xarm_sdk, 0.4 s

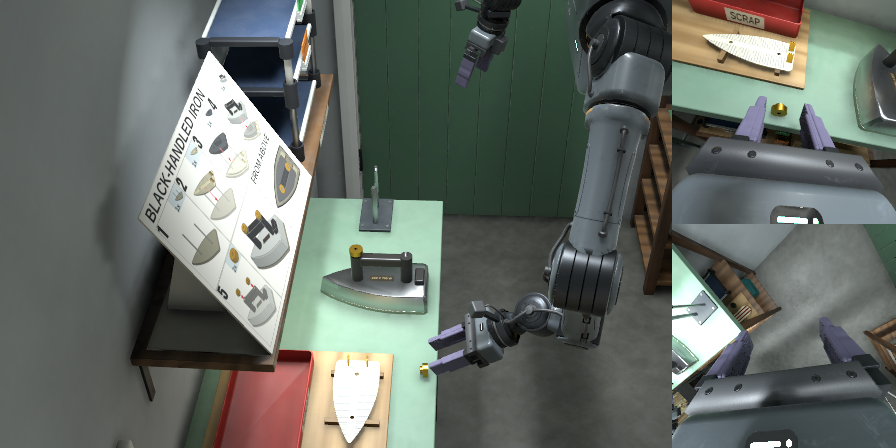R 245 -370 1021, 27 0 -96, -47 -87 -13, 94. L 318 337 852, 85 3 -53, 3 -100 0, 48. Base. Camera 325 1468 2178, 11 -74 -66, -99 -9 -6
right.set_servo_cartesian([245.1, -369.8, 1021.3, -172.3, -13.9, -30.1])
right.set_gripper_position(850)
left.set_servo_cartesian([317.6, 337.0, 852.3, 179.7, -58.0, 2.1])
left.set_gripper_position(436)
base.move(0.0, 0.0, 0.0)

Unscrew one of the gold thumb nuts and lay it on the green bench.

right.set_servo_cartesian([245.2, -369.8, 1021.5, -172.3, -13.9, -30.1])
left.set_servo_cartesian([333.9, 341.5, 825.7, 180.2, -58.2, 5.0])
